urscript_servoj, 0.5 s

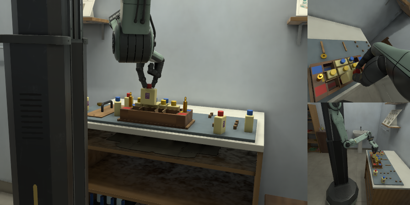R joints -101 8 101 -37 -100 71, 104 481 172, 0 0 -100, 94 35 0, 6, tips 20 37 149, 22 71 151, 8 54 75, -14 51 67. Torso joints 808. Base. Camera 113 -706 327, 1 98 -19, 100 0 3
servoj([-1.7703, 0.1396, 1.7666, -0.6511, -1.7496, 1.2445])
rq_move(241)
set_thumb([0.020, 0.037, 0.149])
set_index([0.022, 0.071, 0.151])
set_middle([0.008, 0.054, 0.075])
set_ring([-0.014, 0.051, 0.067])
set_torso([0.808])
set_base([0.000, 0.000, 0.0000])

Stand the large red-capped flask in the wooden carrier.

servoj([-1.7668, 0.1317, 1.7340, -0.6491, -1.7171, 1.2756])
rq_move(255)
set_thumb([0.021, 0.053, 0.144])
set_index([0.024, 0.055, 0.145])
set_middle([0.008, 0.054, 0.076])
set_base([0.000, 0.000, 0.0002])
